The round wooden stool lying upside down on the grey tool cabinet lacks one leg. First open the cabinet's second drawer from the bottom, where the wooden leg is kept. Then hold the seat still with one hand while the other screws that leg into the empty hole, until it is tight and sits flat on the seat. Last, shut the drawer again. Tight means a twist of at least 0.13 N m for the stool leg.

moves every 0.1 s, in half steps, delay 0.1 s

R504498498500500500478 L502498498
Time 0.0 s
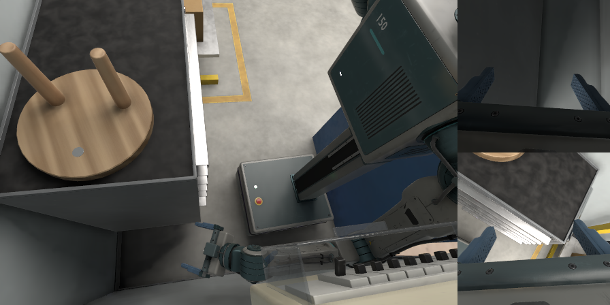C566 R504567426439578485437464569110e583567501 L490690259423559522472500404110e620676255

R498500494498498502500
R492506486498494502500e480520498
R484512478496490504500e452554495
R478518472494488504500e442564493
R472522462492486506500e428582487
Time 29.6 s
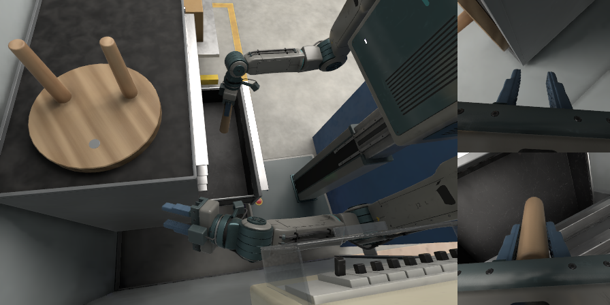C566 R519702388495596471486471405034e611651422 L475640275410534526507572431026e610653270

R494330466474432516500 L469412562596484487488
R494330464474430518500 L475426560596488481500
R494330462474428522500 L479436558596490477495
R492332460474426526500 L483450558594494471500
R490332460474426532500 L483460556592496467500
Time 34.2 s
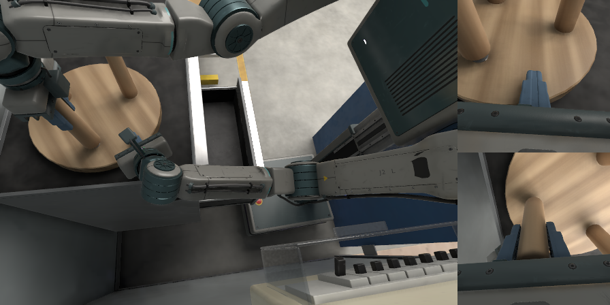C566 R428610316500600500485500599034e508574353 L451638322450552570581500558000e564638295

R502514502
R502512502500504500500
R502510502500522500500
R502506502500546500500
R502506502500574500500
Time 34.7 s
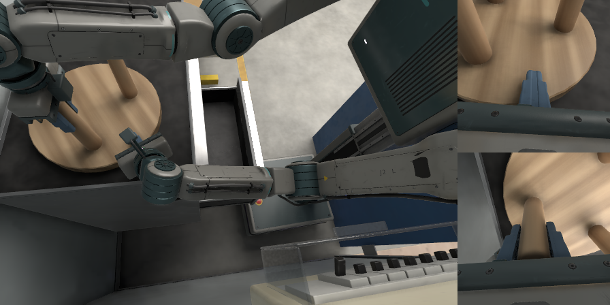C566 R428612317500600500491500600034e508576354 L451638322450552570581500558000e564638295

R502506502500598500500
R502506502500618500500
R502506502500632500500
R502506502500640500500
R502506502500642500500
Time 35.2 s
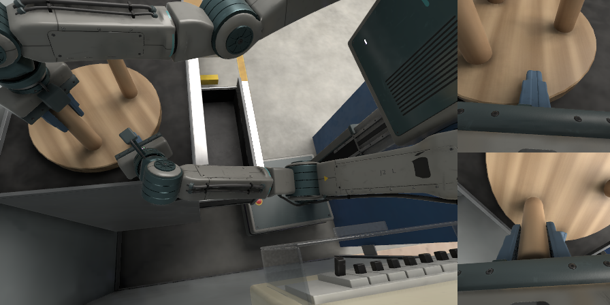C566 R428612317500600500557500582034e508576354 L451638322450552570581500558000e564638295

R502506502500644500500
R502506502500644500500
R502506502500644500500
R502506502500644500500
R502506502500644500500
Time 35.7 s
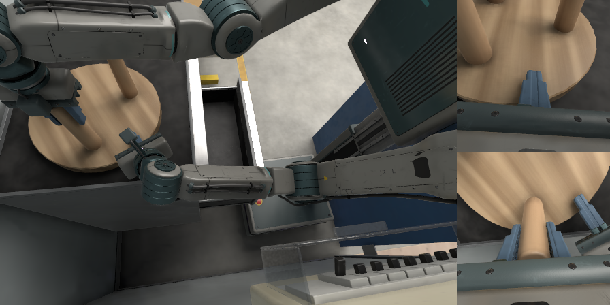C566 R428612317500600500600500500034e508576354 L451638322450552570581500558000e564638295

R502506502500644500500
R502506502502644500500
R502506502502644500500
R502506502502644500500
R502506502500644500500
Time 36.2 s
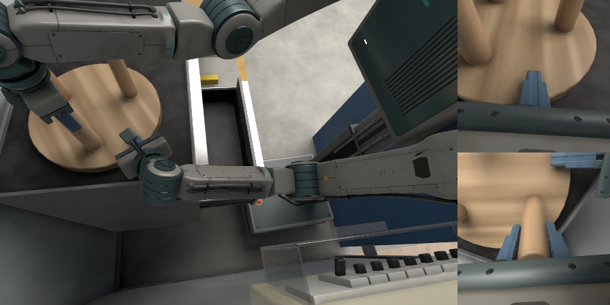C566 R428612317500600500557500418034e508576354 L451638322450552570581500558000e564638295

R502506502500644500500
R502506502500644500500
R502506502500644500500
R502504502500644500500
R502504502500644500500
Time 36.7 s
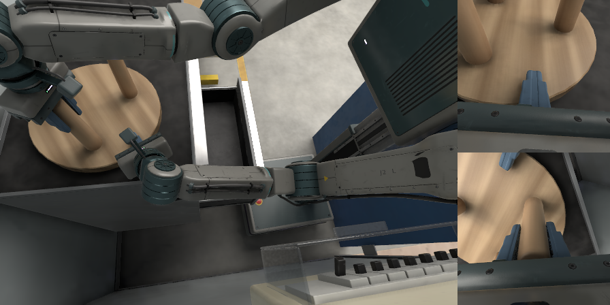C566 R428612317500600500465500407034e508576354 L451638322450552570581500558000e564638295

R502504502500644498500
R502504502500644498500
R502504502500644500500
R502504502500644500500
R502504502500642500500
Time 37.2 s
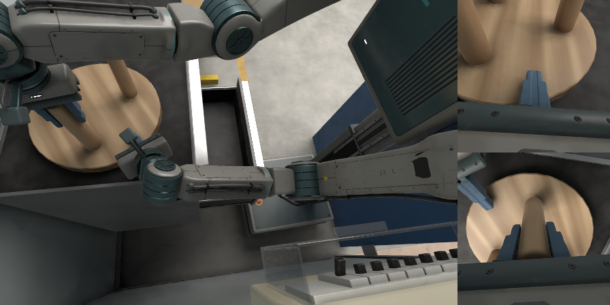C566 R428612317500600500403500476034e508576354 L451638322450552570581500558000e564638295

R502504502500638500500
R502504502500628500500
R502504502500612500500
R502504502500590500500
R502504502500560500500
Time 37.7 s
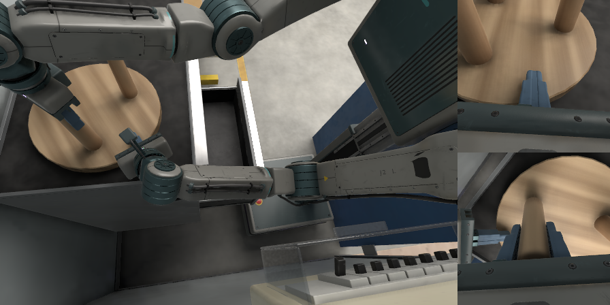C566 R428612317500600500422500563034e508576354 L451638322450552570581500558000e564638295

hold
hold
hold
hold
hold
R502504502500502500517
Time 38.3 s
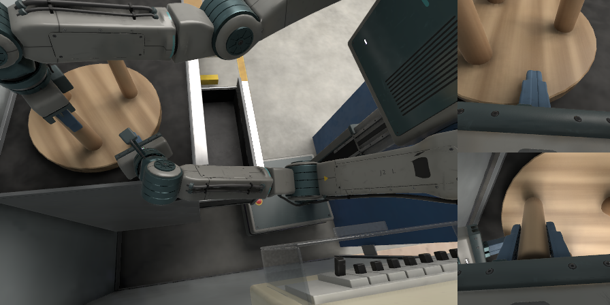C566 R428612317500600500432500573034e508576354 L451638322450552570581500558000e564638295

hold
hold
hold
hold
hold
R502498500500488500500
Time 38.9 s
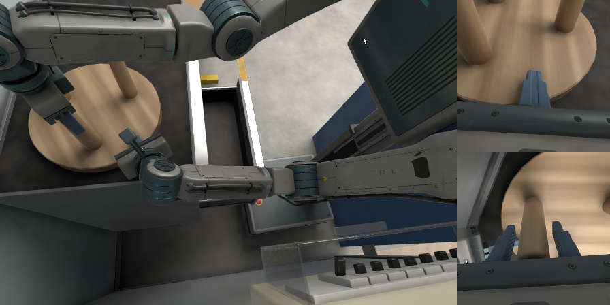C566 R428613317500600500432500574051e509577354 L451638322450552570581500558000e564638295

R502498500500468500500
R502498500500440500500
R502500502500412500500
R502500502500390500500
R502500502500374500500
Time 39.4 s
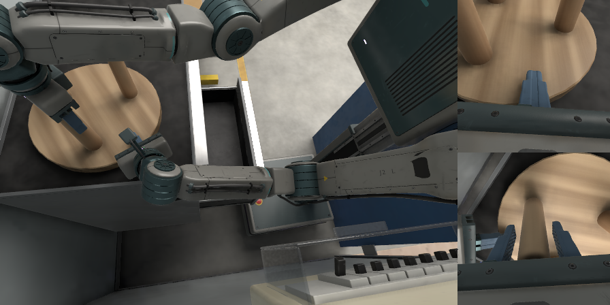C566 R428613317500600500416500554051e509576354 L451638322450552570581500558000e564638295

R502498502500366500500
R502498502500360498500
R502498502500358498500
R502498502500358498500
R502498502500358500500
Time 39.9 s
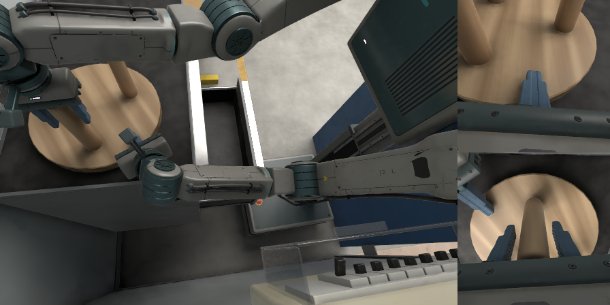C566 R428613317500600500405500468051e508576354 L451638322450552570581500558000e564638295

R502498502500358500500
R502498502500358500500
R502498500500358500500
R502498500500358500500
R502498500500358500500
